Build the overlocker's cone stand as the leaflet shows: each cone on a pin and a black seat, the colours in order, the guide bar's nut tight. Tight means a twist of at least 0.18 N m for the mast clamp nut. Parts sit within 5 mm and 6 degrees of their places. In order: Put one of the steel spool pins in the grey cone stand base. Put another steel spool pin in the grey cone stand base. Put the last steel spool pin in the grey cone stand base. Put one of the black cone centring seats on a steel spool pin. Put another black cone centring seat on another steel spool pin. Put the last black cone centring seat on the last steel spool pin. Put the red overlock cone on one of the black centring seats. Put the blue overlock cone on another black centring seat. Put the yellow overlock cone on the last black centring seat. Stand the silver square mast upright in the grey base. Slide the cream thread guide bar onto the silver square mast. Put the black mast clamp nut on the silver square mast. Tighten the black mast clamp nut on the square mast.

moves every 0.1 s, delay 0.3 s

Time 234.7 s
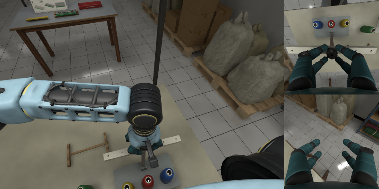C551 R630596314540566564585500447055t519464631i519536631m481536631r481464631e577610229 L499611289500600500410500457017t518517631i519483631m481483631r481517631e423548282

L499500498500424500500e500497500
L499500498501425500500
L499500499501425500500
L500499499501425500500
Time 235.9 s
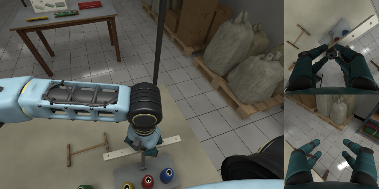C551 R630597314540566564585500447055t519464631i519536631m481536631r481464631e576610229 L499611289500600500595500469017t518517631i519483631m481483631r481517631e423548282

Lt500494500i500505500m500505500r500494500
Lt500494500i500505500m500505500r500494500
Lt500494500i500505500m500505500r500494500
Lt500494500i500505500m500506500r500500499
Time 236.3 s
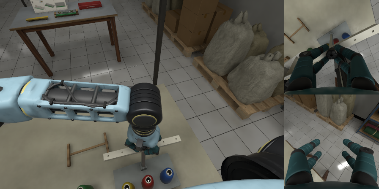C551 R630597314540566564585500447055t519464631i519536631m481536631r481464631e576610229 L499611289500600500596500473009t518512631i519487631m481486631r481514631e423548282

Lt500500499i500506499m500500499
Lt500498499i500503499m500504499r500495499
Lt500494497i500507497m500509496r500487496
Lt500489495i500512494m500515493r500482493
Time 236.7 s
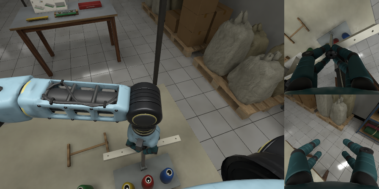C551 R630597314540566564585500447055t519464631i519536631m481536631r481464631e576610229 L499610289500600500596500473000t519507632i519491632m481489632r481512632e423548282

L500500498500504500500t500488494i500515492m500518491r500481491
L500500498500523500500i500515492m500516492r500485492
L499499498500545500500
L499499499500563500500
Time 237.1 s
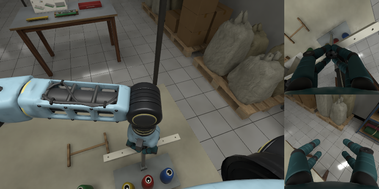C551 R630597314540566564585500447055t519464631i519536631m481536631r481464631e576610229 L499611289500600500596500473000t519505631i519492631m481492631r481506630e423548282

L499499499500571500500r500488494
L499499499500574500500e499499500
L500499498500575499500
L499499498500576499500
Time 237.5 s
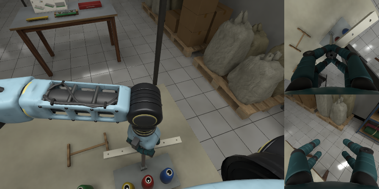C551 R630597314540566564585500447055t519464631i519536631m481536631r481464631e576610229 L499611289500600500574500433000t520503630i519493630m481495630r481505630e423549282

L500499498500576500500
L499499499500576500500
L500499499500576500500e500498500
L499499499500576500500
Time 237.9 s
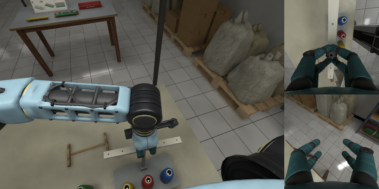C551 R630597314540566564585500447055t519464631i519536631m481536631r481464631e576610229 L499611289500600500502500400000t520503629i519493630m481495630r481505630e423549282

L499499498500576500500
L499499498500576500500
L500499498500576500500
L500499499500576500500e500498500
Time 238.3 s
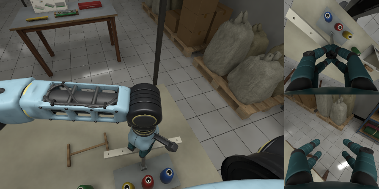C551 R630596314540566564585500447055t519464631i519536631m481536631r481464631e577610229 L499611289500600500428500431000t520503629i519493630m481495630r481505630e423549282

Re498498500 L500499499500576500500
L499499498500576500500
L499499498500576500500
L499499498500576500500
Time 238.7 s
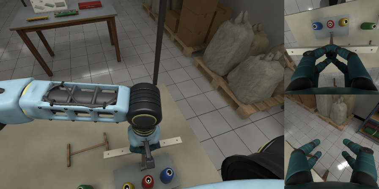C551 R630596314540566564585500447055t519464631i519536631m481536631r481464631e577610230 L499611289500600500400500506000t520503629i519493630m481495630r481505630e423548282

L499499498500576500500
L500499499500576500500
L500499499501576500500
L499499499501576500500
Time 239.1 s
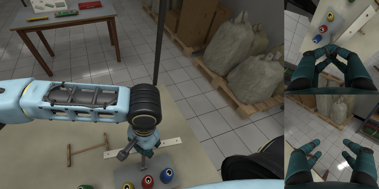C551 R630597314540566564585500447055t519464631i519536631m481536631r481464631e576610229 L499611289500600500436500577000t520503629i519493630m481495630r481505630e423549282

L499499498501576500500e501497500
L499499498500576500500
L499499498500576500500
L499499499500576500500
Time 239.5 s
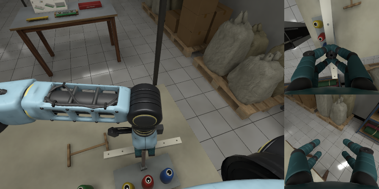C551 R630597314540566564585500447055t519464631i519536631m481536631r481464631e576610229 L499612289500600500514500599000t520503629i519493630m481495630r481505630e423550282

L499499499500572500500
L499499499500553500500
hold
hold
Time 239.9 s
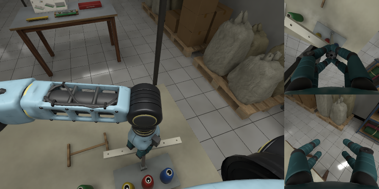C551 R630597314540566564585500447055t519464631i519536631m481536631r481464631e576610229 L499611289500600500582500557000t520503629i519493630m481495630r481505630e423550282

hold
hold
hold
Lt499492497m500512494
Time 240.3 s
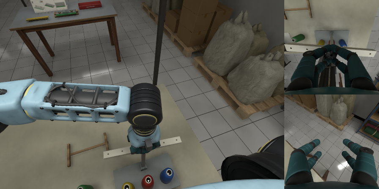C551 R630597314540566564585500447055t519464631i519536631m481536631r481464631e576610229 L499611289500600500597500525000t520503629i519493630m481495630r481505630e423550282

Lt499497498i500508495m500507496r500493496
Lt499507500i500498499m500496500r500504500
Lt499513501i500491501m500489501r500511501
Lt499513501i500490501m500488501r500512501
Lt499511502i500490502m500488502r500512502
Lt500504501i500493501m500491502r500505501
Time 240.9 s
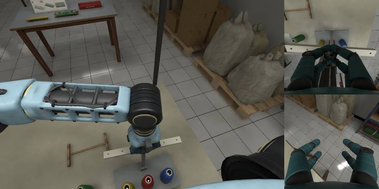C551 R630597314540566564585500447055t519464631i519536631m481536631r481464631e576610229 L499611289500600500597500525002t519509630i519491630m481492630r481508630e423550282

Lt500500501i500495500m500494501
L499499498500497500500t500499500
L499499498500478500500i500501500m500501500r500499500e500496500
L500499498500455500500i500503500m500503500
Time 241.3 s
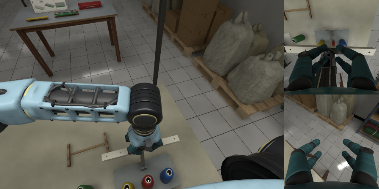C551 R630597314540566564585500447055t519464631i519536631m481536631r481464631e576610229 L499611289500600500597500525021t519518632i519481631m481480632r481518631e423550282

L500500498501437500500
L500500498501428500500m500503500
L499500498500426500500
L499499499500425500500e500499500
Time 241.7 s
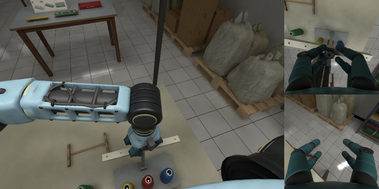C551 R630597314540566564585500447055t519464631i519536631m481536631r481464631e576610229 L499611289500600500582500558019t519517631i519482631m481481632r481517631e423550282

L499499499500424500500
L499500499500424500500
L500500498500424500500
L500500498500424500500e500498500
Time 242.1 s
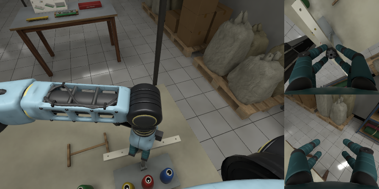C551 R630597314540566564585500447055t519464631i519536631m481536631r481464631e576610229 L499611289500600500515500599019t519518631i519482631m481483632r481517631e423550282

L499499499500424500500
L499499499500424500500
L499499499500425500500
L499500499500425500500
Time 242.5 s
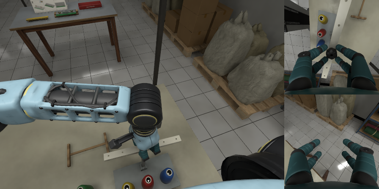C551 R630596314540566564585500447055t519464631i519536631m481536631r481464631e576610230 L499611289500600500437500578019t519518631i519483631m481483632r481517631e423549282

L499500498500425500500
L499500498500424500500e500497500
L499500498500424500500
L500499499500424500500
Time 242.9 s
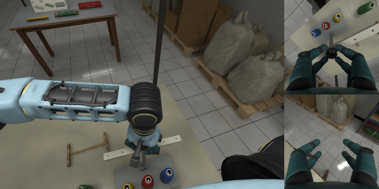C551 R630596314540566564585500447055t519464631i519536631m481536631r481464631e577610230 L499611289500600500400500507019t519518631i519483631m481483632r481517631e423549282

L500499499501424500500
L500499499501424500500
L499500498501424500500
L499500498500424499500e501500500
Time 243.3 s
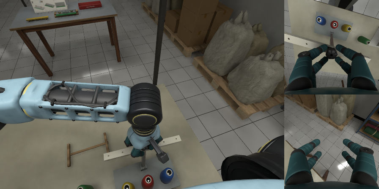C551 R630597314540566564585500447055t519464631i519536631m481536631r481464631e576610230 L499611289500600500427500432019t519518631i519483631m481483632r481517631e423549282

L499500498500424499500
L499499498500425500500
L499500498500425500500e500498500
L499499499500425500500
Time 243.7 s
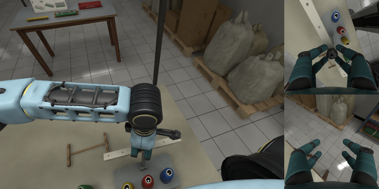C551 R630597314540566564585500447055t519464631i519536631m481536631r481464631e576610229 L499611289500600500501500400019t519518631i519483631m481483632r481517631e423549282

L500500499500424500500
L500499499501428500500
L499500498501447500500
L499499498501469500500
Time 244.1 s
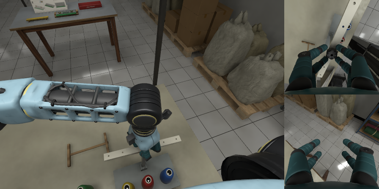C551 R630597314540566564585500447055t519464631i519536631m481536631r481464631e576610229 L499611289500600500580500440019t519518631i519483631m481483632r481517631e423549282

L499500498500487500500
Lt500494500i500505500m500506500r500495500
hold
Lt500494500i500505500m500506500r500495500
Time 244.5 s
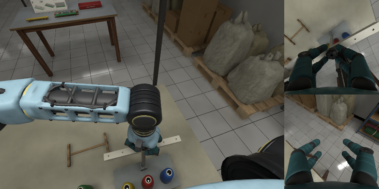C551 R630597314540566564585500447055t519464631i519536631m481536631r481464631e576610229 L499611289500600500596500472019t519518631i519483631m481483632r481517631e423549282

Lt500494500i500505500m500506500r500495500
Lt500494500i500505500m500506500r500495500
Lt500494500i500501500m500502500r500499500
Lt500496498i500506497m500507497r500494497
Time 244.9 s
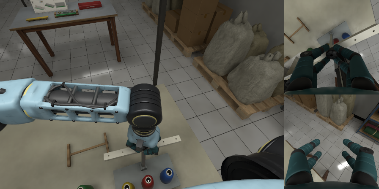C551 R630597314540566564585500447055t519464631i519536631m481536631r481464631e576610229 L499611289500600500596500473007t519511632i519487631m481489632r481512631e423549282

Lt500493496i500513494m500513493r500488494
L499499499500503500500t500491494i500518491m500519490r500483491
L499499499500521500500t500490495i500516493r500484493e501496500
L499498499500542500500
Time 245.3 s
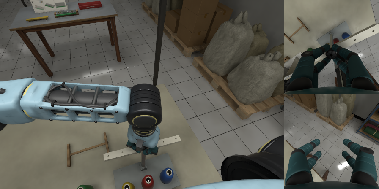C551 R630597314540566564585500447055t519464631i519536631m481536631r481464631e576610229 L499611289500600500596500473000t519507631i519491630m481492631r481509630e423549282

L500498498500558500500i500513494r500487494
L500499498500566500500
L500499498500569500500
L499499498500570500500e500499500
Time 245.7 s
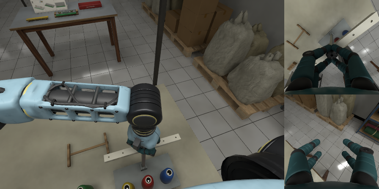C551 R630597314540566564585500447055t519464631i519536631m481536631r481464631e576610229 L499611289500600500582500442000t520506630i519493630m481496630r481505629e423549282

L499499498500570499500
L499499498500570500500
L499499499500570500500
L499499499500570500500
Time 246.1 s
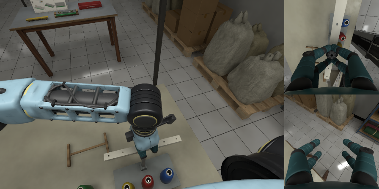C551 R630597314540566564585500447055t519464631i519536631m481536631r481464631e576610229 L499611289500600500520500402000t520505630i519493630m481497629r481505629e423549282

L500499499500570500500e500498500
L500499499500570500500
L499499498500571500500
L499499498500571500500
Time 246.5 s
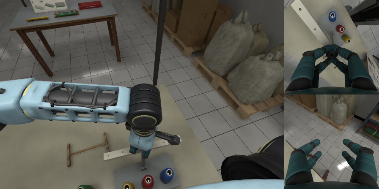C551 R630597314540566564585500447055t519464631i519536631m481536631r481464631e576610229 L499611289500600500448500415000t520505630i519493630m481497629r481505629e423549282

L499499498500571500500
L499499499500570500500e500498500
L499499499500570500500
L499499499500570500500
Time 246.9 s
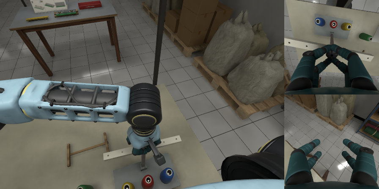C551 R630596314540566564585500447055t519464631i519536631m481536631r481464631e576610230 L499611289500600500403500475000t520505630i519493630m481497629r481505629e423549282

L500499498500570500500
L500499498501570500500
L500499498501570500500e503498501
Re498497499 L499499498501567500500
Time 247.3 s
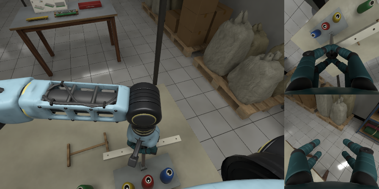C551 R630596314540566564585500447055t519464631i519536631m481536631r481464631e577610230 L499611289500600499413500549000t520505630i519493630m481497629r481505629e423549282

L499498499500549500500
L499499499500529500500
hold
hold
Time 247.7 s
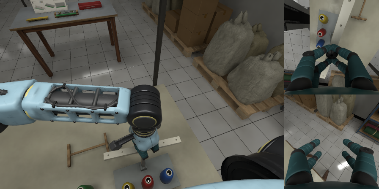C551 R630597314540566564585500447055t519464631i519536631m481536631r481464631e576610229 L499612289500600500466500594000t520504629i519493630m481497629r481505629e423550282

hold
hold
L499498498500522500500
L499498498500541500500
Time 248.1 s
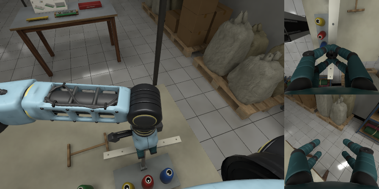C551 R630597314540566564585500447055t519464631i519536631m481536631r481464631e576610229 L499612289500600500475500597000t520503629i519493630m481498629r481505629e423550282

L499498499500541500500
L499498499501527500500
hold
hold
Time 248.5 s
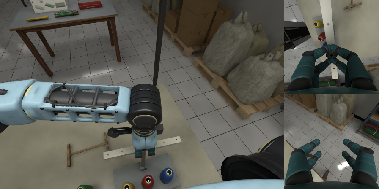C551 R630597314540566564585500447055t519464631i519536631m481536631r481464631e576610229 L499612289500600499505501600000t520502629i519492630m481499629r481507630e423551282

hold
hold
L499499499500523500500e500497500
L499499499500541500500
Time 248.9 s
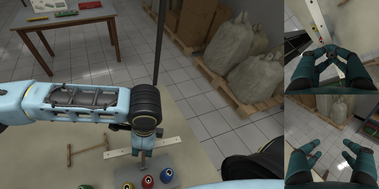C551 R630597314540566564585500447055t519464631i519536631m481536631r481464631e576610229 L499612289500600500515500599000t520501629i519492630m481499628r481508630e423551282

L499499499500541500500
L500498499500527500500
hold
hold
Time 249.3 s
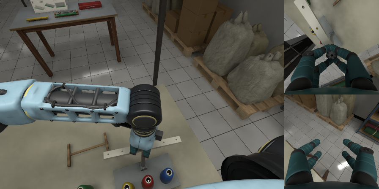C551 R630597314540566564585500447055t519464631i519536631m481536631r481464631e576610229 L499612289500600500543500590000t520500628i519492630m481500628r481509631e423550282

L499499499i500517492m500510495r500482492
Li500517492
L499499499500505500500
L499499499500523500500
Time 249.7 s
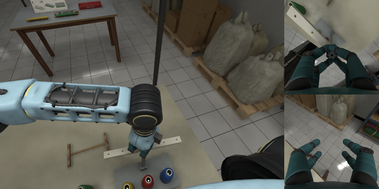C551 R630597314540566564585500447055t519464631i519536631m481536631r481464631e576610229 L499612289500600500552500586000t521499627i519491631m481500628r481510631e423550282

L499499499500541500500
L499499499500540500500
hold
Li500519491r500481491
hold
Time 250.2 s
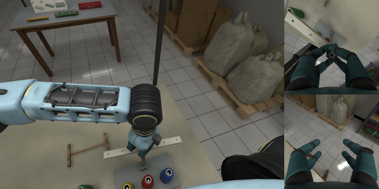C551 R630597314540566564585500447055t519464631i519536631m481536631r481464631e576610230 L499612289500600500571500570000t521499627i519490632m481500628r481511632e423550282

hold
Lt497498500
L500499499500504499500
L500499499500515500500e499498500
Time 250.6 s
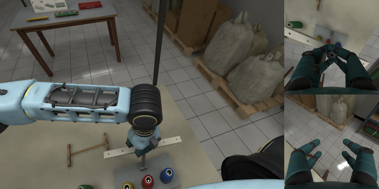C551 R630597314540566564585500447055t519464631i519536631m481536631r481464631e576610230 L499611289500600500581500559000t521498627i519489632m481501628r481511632e423550282

L500499499500527500500t497498499m500509495r500480491
L499500499500526500500
Li500521490m500509495r500479490
Lt497499500
L500499499
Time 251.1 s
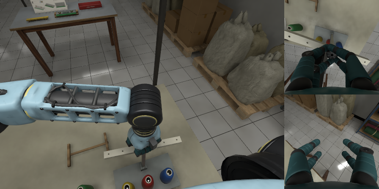C551 R630597314540566564585500447055t519464631i519536631m481536631r481464631e576610230 L499611289500600500589500546000t522496626i519488632m481503628r481512632e423550282

hold
Li500522490r500477489
L500499499500498500500
L500499499500483500500
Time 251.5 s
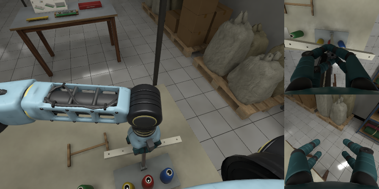C551 R630597314540566564585500447055t519464631i519536631m481536631r481464631e576610230 L499612289500600500593500537000t522495626i519488632m481504627r481513633e423550282

L500499499500466500500e499499500
L500499499500452500500
L499499499500448500500t498498499
L499500498500460500500t498503500i500513493m500501498r500486492
Lt499515503i500497498m500487502r500500497
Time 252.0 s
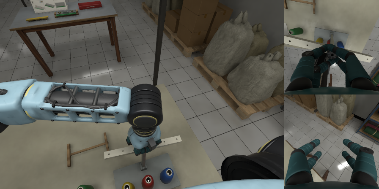C551 R630597314540566564585500447055t519464631i519536631m481536631r481464631e576610229 L499611289500600500583500555000t522497627i519489632m481503628r481512633e423550282

Lt499521503i500488499m500478503r500510498
Lt499519503i500487500m500480503r500511499
Lt499517502r500510500
L500499501500500499500t499516502r500508500
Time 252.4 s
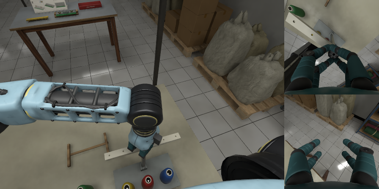C551 R630597314540566564585500447055t519464631i519536631m481536631r481464631e576610229 L499611289499600500554500584000t520505629i519490630m481496629r481511631e423550282

Lt498515502m500497500r500507500
Lt498515502
Lt498515503
L503500504t498515503
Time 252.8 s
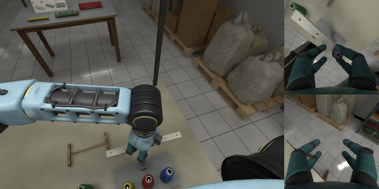C551 R630597314540566564585500447055t519464631i519536631m481536631r481464631e577610230 L499611289500600500553500585021t520516629i519479631m481479631r481521631e424551283

Lt497515503
Lt497515503
hold
Lt497515503r500502501
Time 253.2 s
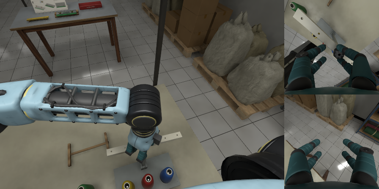C551 R630596314540566564585500447055t519464631i519536631m481536631r481464631e577610230 L499611289500600500552500585025t520520630i519478631m481478631r481523631e424550283

Lt496515502r500501501
Lt496515502
hold
L505501503500499500500t497504502i500505500m500505500r500496500
